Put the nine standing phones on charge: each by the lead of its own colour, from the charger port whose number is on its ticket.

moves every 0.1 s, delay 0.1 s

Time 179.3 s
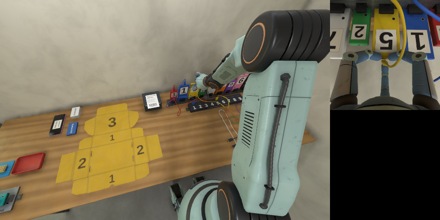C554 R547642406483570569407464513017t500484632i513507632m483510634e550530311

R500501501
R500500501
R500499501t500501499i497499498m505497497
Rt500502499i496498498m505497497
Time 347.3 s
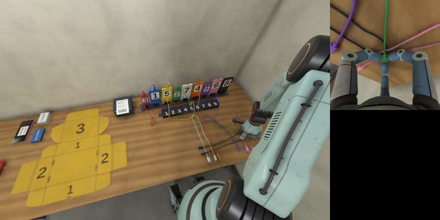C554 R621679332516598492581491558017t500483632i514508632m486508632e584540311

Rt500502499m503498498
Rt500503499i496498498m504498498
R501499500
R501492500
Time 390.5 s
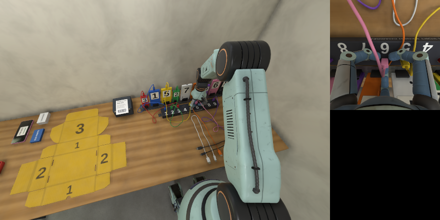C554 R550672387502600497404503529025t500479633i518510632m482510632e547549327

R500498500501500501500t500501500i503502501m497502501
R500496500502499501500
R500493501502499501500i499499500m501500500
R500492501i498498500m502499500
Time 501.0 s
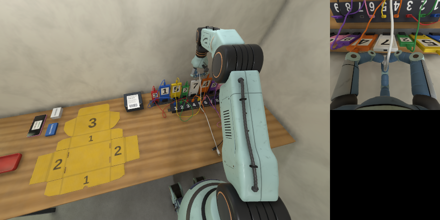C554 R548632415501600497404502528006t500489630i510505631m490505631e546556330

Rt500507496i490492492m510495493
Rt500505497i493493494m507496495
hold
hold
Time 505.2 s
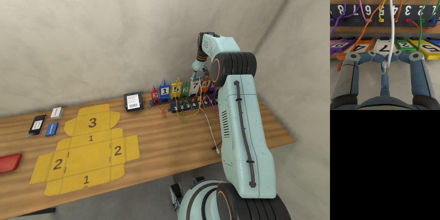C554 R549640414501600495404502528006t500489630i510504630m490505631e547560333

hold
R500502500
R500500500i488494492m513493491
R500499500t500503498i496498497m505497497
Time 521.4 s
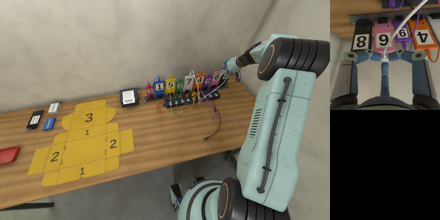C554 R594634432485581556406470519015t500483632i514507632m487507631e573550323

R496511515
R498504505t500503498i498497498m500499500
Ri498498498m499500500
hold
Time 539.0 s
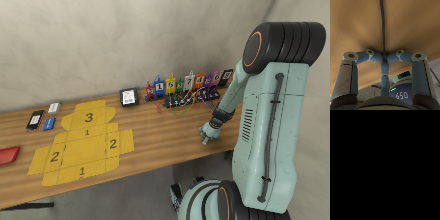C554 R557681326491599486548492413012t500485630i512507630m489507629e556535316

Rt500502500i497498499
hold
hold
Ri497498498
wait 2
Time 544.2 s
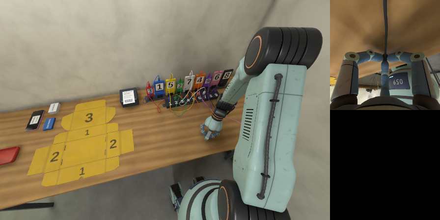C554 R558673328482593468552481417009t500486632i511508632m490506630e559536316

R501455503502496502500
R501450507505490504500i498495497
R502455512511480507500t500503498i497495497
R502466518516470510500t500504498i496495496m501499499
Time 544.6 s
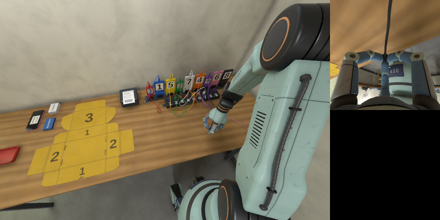C554 R559654331481595474566493425010t500486632i511507632m490506631e556523303

R503476521518465510500
R503482523520464509500
R503485523520463507500
R503486522520462504500m500500501
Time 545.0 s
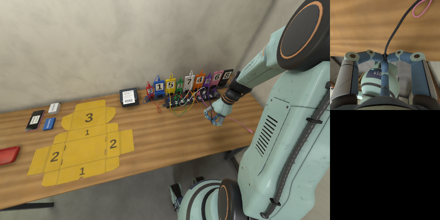C554 R560645341478597490594518471009t500486632i511507632m490505631e555518296

R503487522520462503500
R503487522519462501500
R503486522519462499500
R503487522519462498500
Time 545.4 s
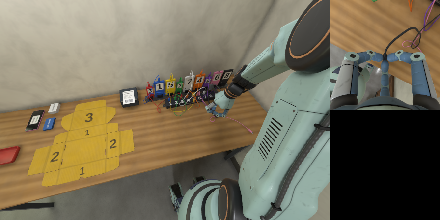C554 R561639351478597506593519532009t500486632i511507632m490505631e555516292

R503487522520462496500
R503486522519462494500i497494496m499501501
R502486522519462492500
R503487522519461491500
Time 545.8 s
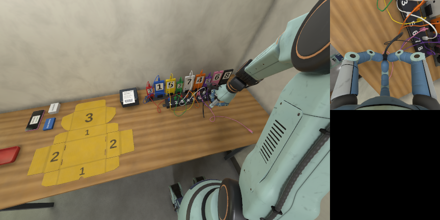C554 R563633361479595521561496579009t500486632i512507632m490506631e554514290

R503487522518462489500
R503486522518463488500
R502486522517463486500
R503487522517463485500
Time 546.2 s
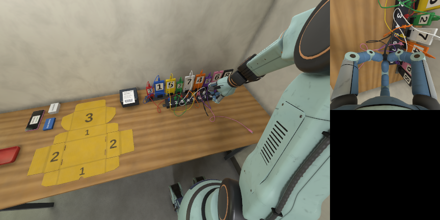C554 R564626372481592535499464593010t500486632i512507632m490506632e554514288

R502487522516464484500
R503487522516465482500
R502487522516465481500
R502487522516465480500
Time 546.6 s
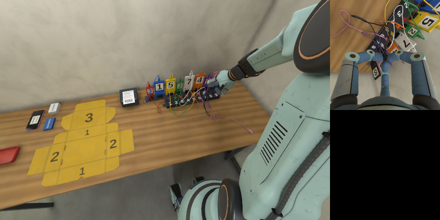C554 R565621381483587545449453572010t500486632i512507632m490506632e553514289

R503487522515466479500
R503487522514467478500
R502489518512473480500
R502491514509479484500
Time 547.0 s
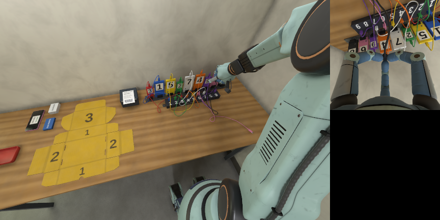C554 R566615391486582556409467525010t500486632i512507632m490506632e553514289

R501495507505489492500
hold
R500500500t500503498i497496497m498500501
R500500500500500500500
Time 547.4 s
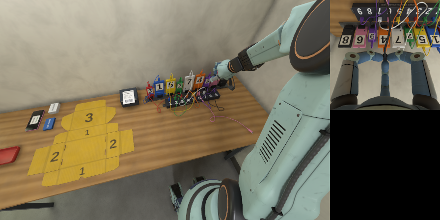C554 R566614392486581557406470519010t500486632i512507632m489506632e553514290

hold
hold
hold
hold
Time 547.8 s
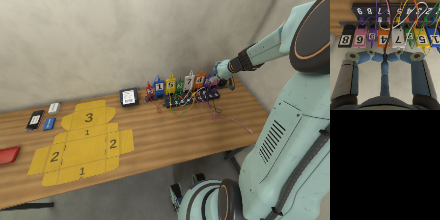C554 R566614393486581557406470519011t500486632i512507632m488506632e553514290

B501497500
B503492500
B505486500
B506481500
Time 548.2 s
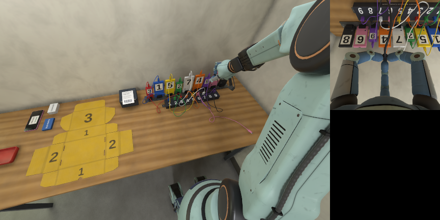C554 R567614393486581557406470519011t500486632i512507632m488506632e553514289

B507477500
B509474501
B510470501
B511467500
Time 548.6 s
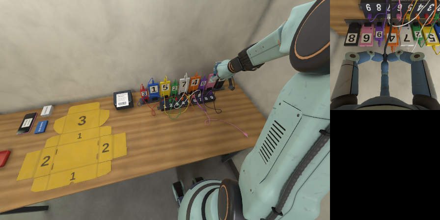C554 R566614393486581557406470519011t500486632i512507632m488506632e554514290

B511465500
R500500500 B512464501
B512464501
B512464500
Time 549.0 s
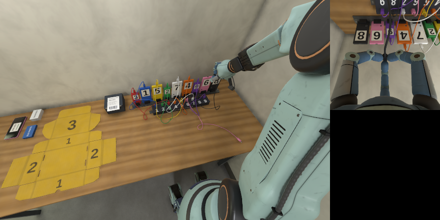C554 R566615393486581557406470519011t500486632i512507632m488506632e553514290

B512464500
B511465500
B510468501
B509471501
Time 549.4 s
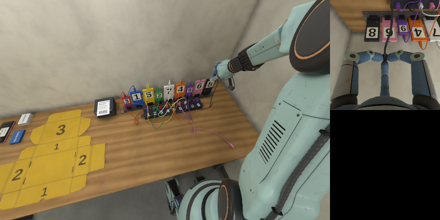C554 R566615392486581557406470519011t500486632i512507632m488506632e553514290

B508475500
B507479500
B506483500
B504488500
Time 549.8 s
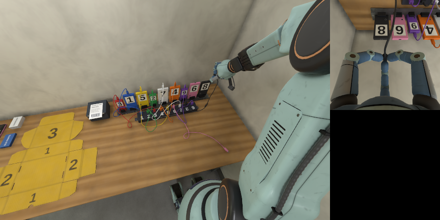C554 R566615392486581557406470519011t500486632i512507632m488506632e553514289

B502493500
hold
hold
hold
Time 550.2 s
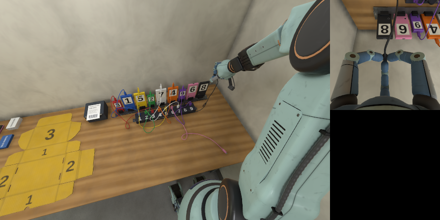C554 R566614393486581557406470519011t500486632i512507632m488506632e553514290

hold
hold
hold
R498507509
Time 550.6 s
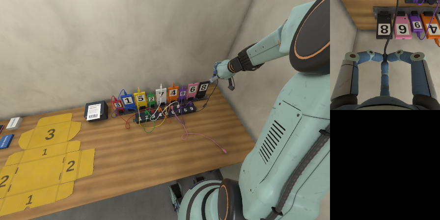C554 R566614393486581557406470519011t500486632i512507632m488506632e553514290

R497516519
R496525525
R496529526
R496531522m501501500
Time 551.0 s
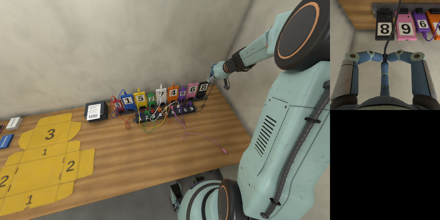C554 R565624402486581557406470519011t500486632i512507632m488506632e555521300

R496531518i496495496
R497528514t500504498m502500499
R497522510m501500500
R498513505t500503498i497496497m499500500
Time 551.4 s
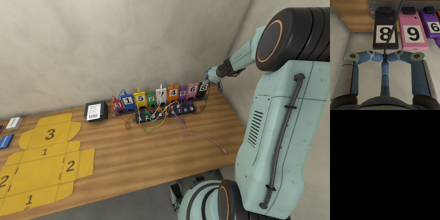C554 R563637409486581557406470519010t500486632i512507632m490507632e556529310

Rt500502499i498497498
hold
R500499500m501499499
hold
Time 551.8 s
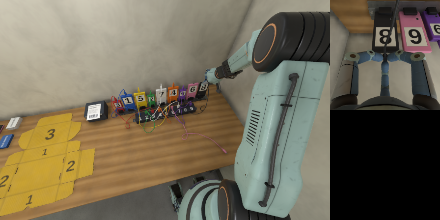C554 R563637409486581557406470519011t500486632i512507632m489506632e556530311

R500503500496500499500i497497497m502499498
R499506499491500498500m502499499
R500507499492500498500
R501507499496500498500
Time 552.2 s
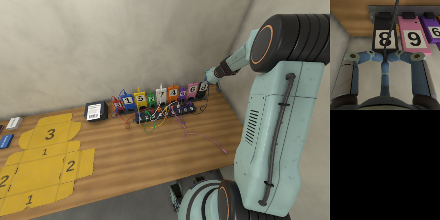C554 R563639409487586550406474521009t500486632i512507632m491505630e556531312

R501506499
R500505500i498498498
R500505499499501499500t500501500i499499500
R500505499499501497500t500499500i501500500m498501501
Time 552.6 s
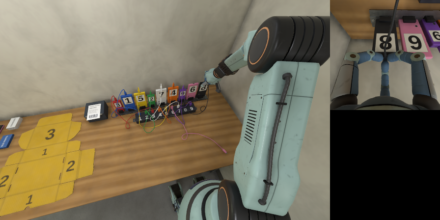C554 R563641409490587549405476522008t500487632i512508632m492505628e556532313

R499505499500502492500t500496500i503501500m496502502
R499504499502504488500
R498503500504504488500
R499503501506503490500
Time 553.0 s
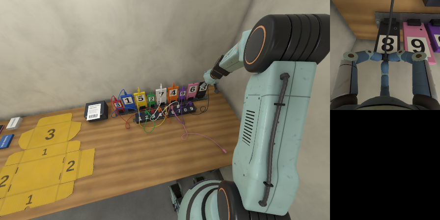C554 R564641408505585552404490526013t500483632i514509632m490505627e552531312

R501503501506502492500m496503504
R500503501507500496500m496504505
R499504501509499501500m495504506
R500503501510498505500m495505507
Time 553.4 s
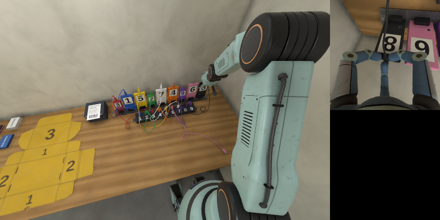C554 R563641409509579561404491525014t500483632i514509632m490504627e550530312

R502503502507497508500m495506507
R501503501504496510500m495506506
R501504501502496511500m498504504
R501504502500495513500
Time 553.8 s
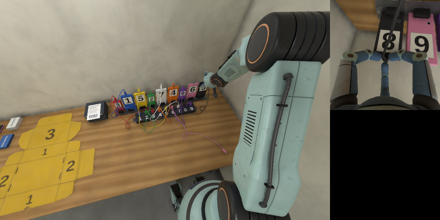C554 R563641409495574567405476519019t500483632i514509632m484510632e554530312

R501504500501495513500t500501500i499499499m501499500
R500504499506497509500t500504499i496497498m505496497
R500503500508499504500
R501501501
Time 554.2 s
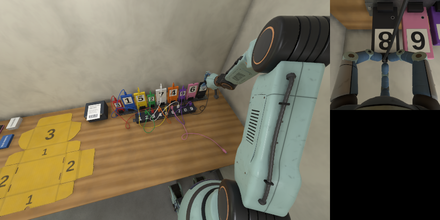C554 R563641409482568572408463512016t500485631i512507631m483510633e558532313

R501500500
hold
R500500500t500501499i498499499
R500499500t500502499i497499498m504497498
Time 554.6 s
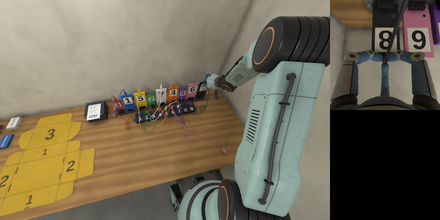C554 R563641409482567572408463512013t500486631i512506631m486509632e558532313

Rt500503498i496498497m505497497
Ri496497498m505497498
Rt500503498
Rt500504499i496497498m505497498
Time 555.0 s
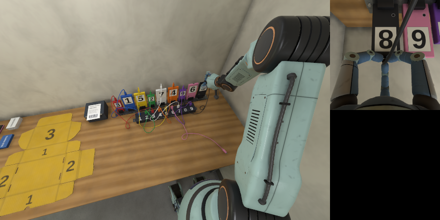C554 R563641409482567572408463512011t500487631i511506630m486508631e558532312

Rt500504498i495496497m506496497
R500498500500501498500t500505497i493496495m508496495
R500492501499502495500i493495495m509495495
R499489501496503490500t500507496i492495495m510495495
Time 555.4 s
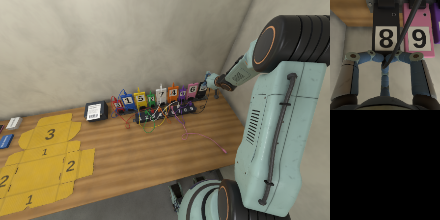C554 R563639409486568572407466514006t500489630i509505629m489507631e557530311

R498490502493505485500t500505498m508496496
R498492503491507481500t500507497i492495494m509495494
R497494503485509479500t500507496i491494493m510494493
R497494502479510479500i490494492m511494492
